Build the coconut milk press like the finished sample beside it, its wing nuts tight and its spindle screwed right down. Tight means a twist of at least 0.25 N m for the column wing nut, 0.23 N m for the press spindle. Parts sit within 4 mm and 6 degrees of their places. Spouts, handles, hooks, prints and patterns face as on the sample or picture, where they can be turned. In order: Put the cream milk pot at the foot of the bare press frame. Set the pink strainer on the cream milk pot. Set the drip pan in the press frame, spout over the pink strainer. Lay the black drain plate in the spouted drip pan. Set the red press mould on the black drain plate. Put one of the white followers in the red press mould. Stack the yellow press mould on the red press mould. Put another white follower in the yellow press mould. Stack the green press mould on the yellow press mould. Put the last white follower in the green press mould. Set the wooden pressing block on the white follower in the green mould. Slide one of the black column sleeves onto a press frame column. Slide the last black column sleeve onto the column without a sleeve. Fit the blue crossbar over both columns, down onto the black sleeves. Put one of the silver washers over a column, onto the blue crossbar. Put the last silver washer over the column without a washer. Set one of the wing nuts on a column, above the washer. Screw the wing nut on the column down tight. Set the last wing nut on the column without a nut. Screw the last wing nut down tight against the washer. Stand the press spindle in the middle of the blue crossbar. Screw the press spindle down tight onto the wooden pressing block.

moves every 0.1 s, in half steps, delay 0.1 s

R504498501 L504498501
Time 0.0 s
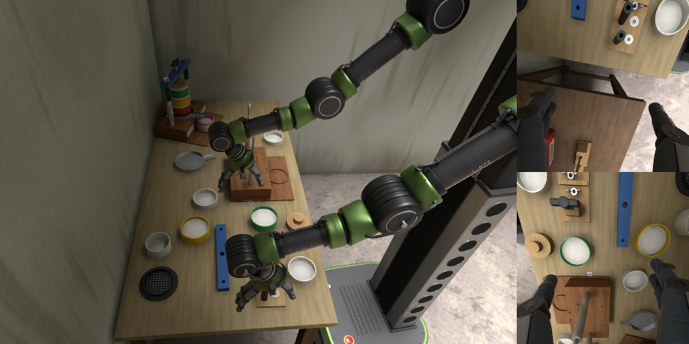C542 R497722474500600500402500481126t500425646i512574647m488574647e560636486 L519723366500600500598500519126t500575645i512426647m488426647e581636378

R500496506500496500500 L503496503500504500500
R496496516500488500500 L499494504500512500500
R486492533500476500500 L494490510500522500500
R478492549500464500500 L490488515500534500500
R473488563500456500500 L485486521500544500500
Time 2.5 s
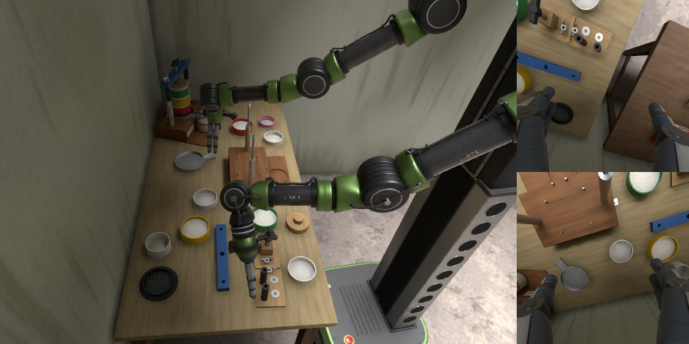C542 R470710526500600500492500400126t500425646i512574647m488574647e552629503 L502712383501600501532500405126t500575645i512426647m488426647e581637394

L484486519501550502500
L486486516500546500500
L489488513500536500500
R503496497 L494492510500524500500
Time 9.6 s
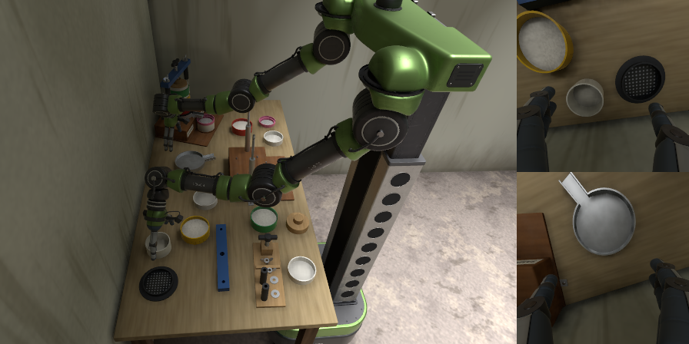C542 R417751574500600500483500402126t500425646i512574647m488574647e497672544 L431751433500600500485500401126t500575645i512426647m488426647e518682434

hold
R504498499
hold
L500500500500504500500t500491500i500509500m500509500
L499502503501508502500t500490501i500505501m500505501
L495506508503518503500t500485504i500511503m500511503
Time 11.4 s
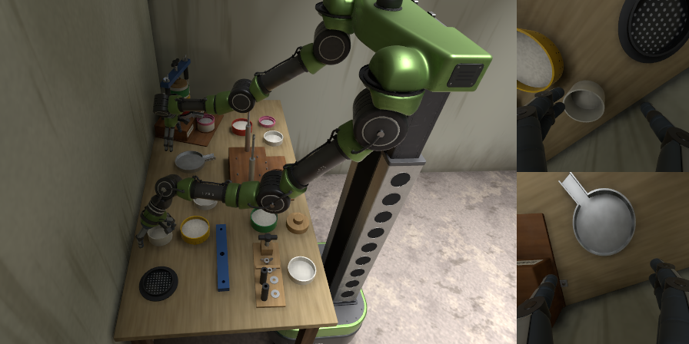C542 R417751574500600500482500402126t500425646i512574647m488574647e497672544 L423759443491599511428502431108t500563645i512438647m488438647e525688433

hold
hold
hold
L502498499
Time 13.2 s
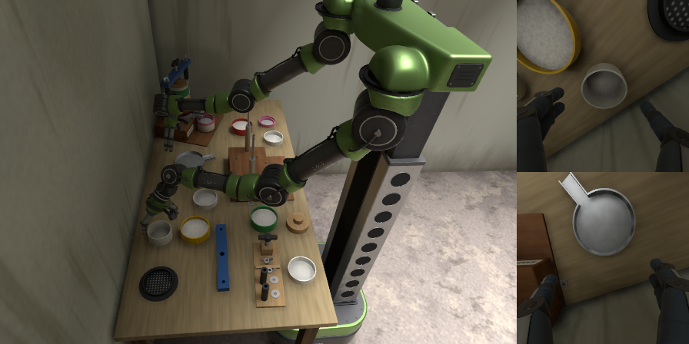C542 R417751574500600500482500402126t500425646i512574647m488574647e497672544 L423758457488599512430500428108t500563646i512438647m488438647e524686439

L504538500
L504556500
L504562499
L504554499
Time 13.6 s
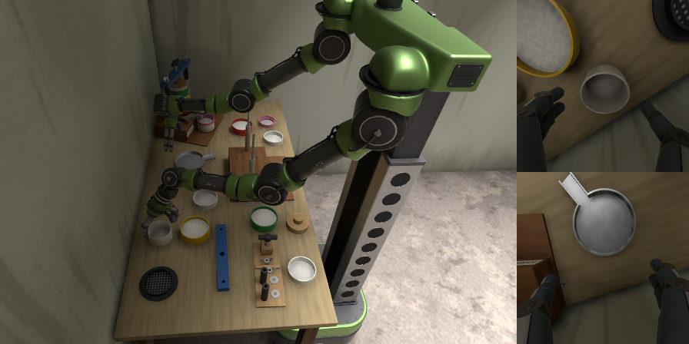C542 R417751574500600500482500402126t500425646i512574647m488574647e497672544 L424763457488599512430500428108t500563646i512438647m488438647e523685439

L506540498
L504520499501502502500
hold
L504502499
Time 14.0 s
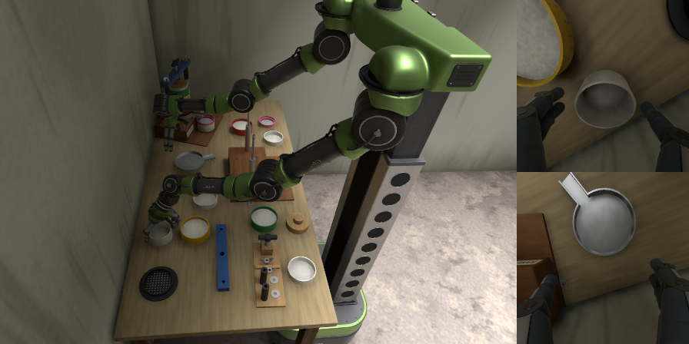C542 R417751574500600500482500402126t500425646i512574647m488574647e497672544 L424771457488599512430500428108t500563646i512438647m488438647e520682440

L504500499500500500500
hold
hold
hold
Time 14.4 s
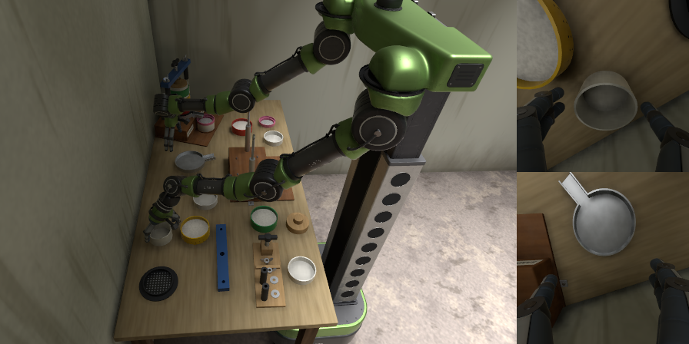C542 R417751574500600500482500402126t500425646i512574647m488574647e497672544 L424771457488598512430500429108t500563646i512438647m488438647e520682440

Lt500495500i500505500m500505500
hold
Lt500495500i500505500m500505500
Lt500495500i500505500m500505500
Lt500495500i500505500m500505500
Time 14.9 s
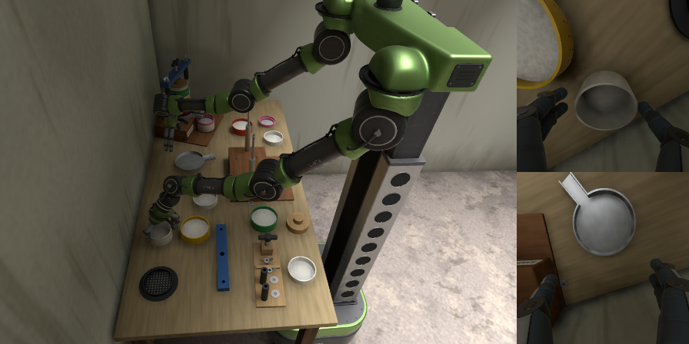C542 R417751574500600500482500402126t500425646i512574647m488574647e497672544 L424771457488598512430500429096t500557646i512444646m488444646e520682440

Lt500495500i500505500m500505500
Lt500501500i500505500m500505500
Li500505500m500505500
Li500505500m500505500
Li500505500m500505500
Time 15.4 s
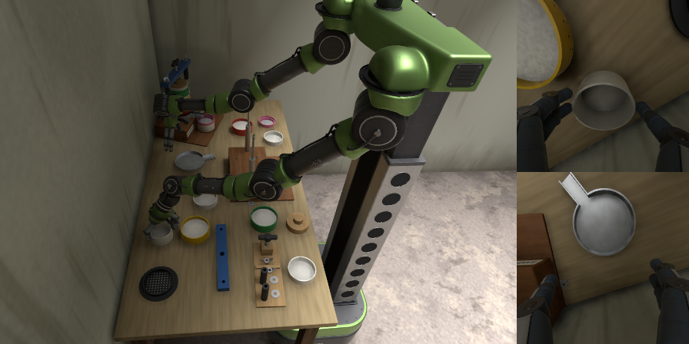C542 R417751574500600500482500402126t500425646i512574647m488574647e497672544 L424771457488598512430500429089t500556646i512451646m488450646e520682440

Li500505500m500505500
Li500505500m500505500
Li500505500m500500501
Li500505500m500499500
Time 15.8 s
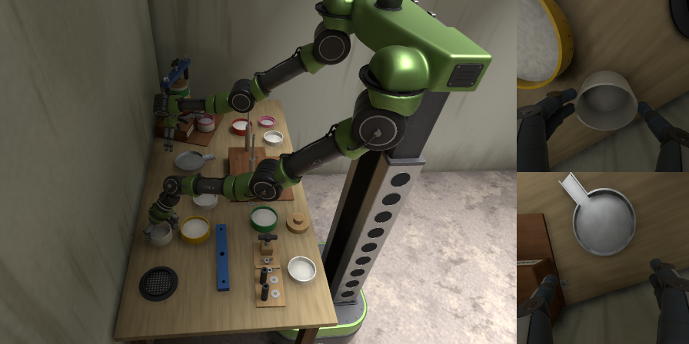C542 R417751574500600500482500402126t500425646i512574647m488574647e497672544 L424771457488598512430500429085t500557645i512457646m488454647e520682440

Li500505500
Lt500499500i500501500
Lt500491501i500505500m500506500
Lt500484501i500510499m500511500
Lt500480500i500514498m500514499
Li500515498
L503486497t500481500i500516498m500515499
L503466497
L511436494
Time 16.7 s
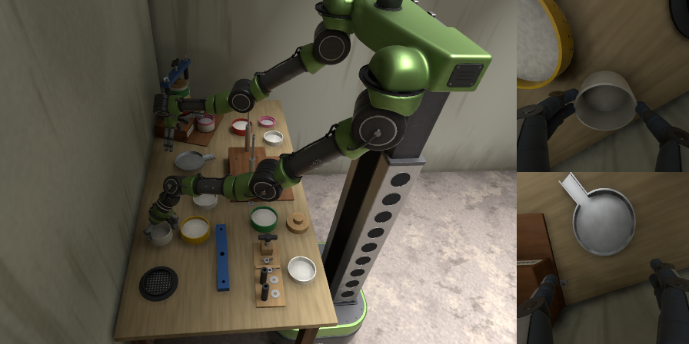C542 R417751574500600500482500402126t500425646i512574647m488574647e497672544 L424771457488598512430500429080t500554646i512459646m488455647e520682440

L525404487500498500500
L544382480500496500500
L560372472500494500500
L580382479500494500500
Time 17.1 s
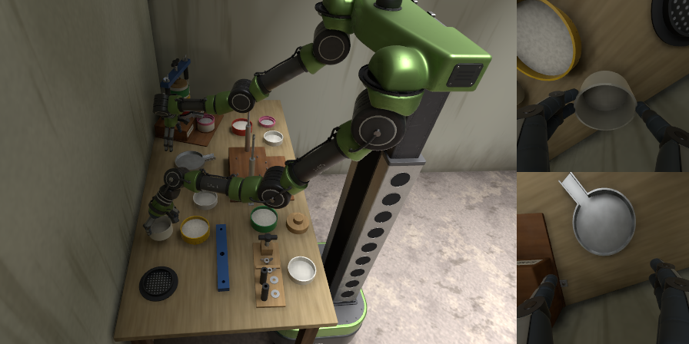C542 R417751574500600500482500402126t500425646i512574647m488574647e497672544 L426759456487598512431500428080t500554646i512459646m488455647e528689438

L602400492500494500500
L620426513500494500500
L633450530
L637470543499496498500
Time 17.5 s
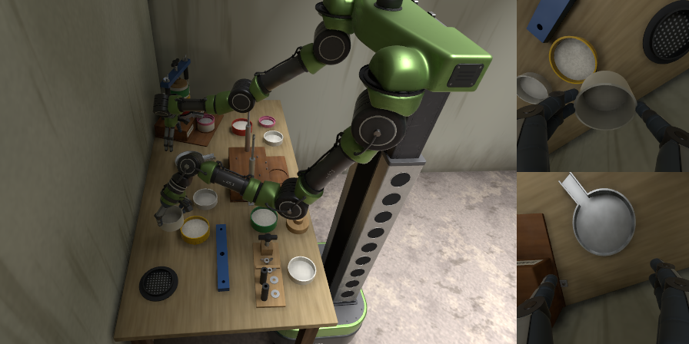C542 R417751574500600500482500402126t500425646i512574647m488574647e497672544 L440742454486598512433499426080t500554646i512459646m488455647e542697435

L638484551
L637496558
L636504563500498500500
L637510565
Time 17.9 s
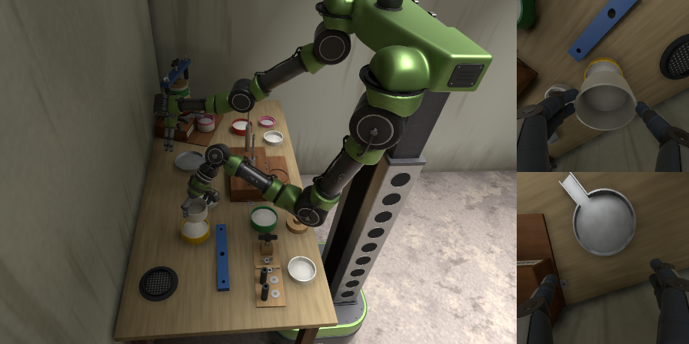C542 R417751574500600500482500402126t500425646i512574647m488574647e497672544 L462738462486598511434499424080t500554646i512459646m488455647e558702433

L636512567
L633514571
L628514575499502498500
L625514580499504498500
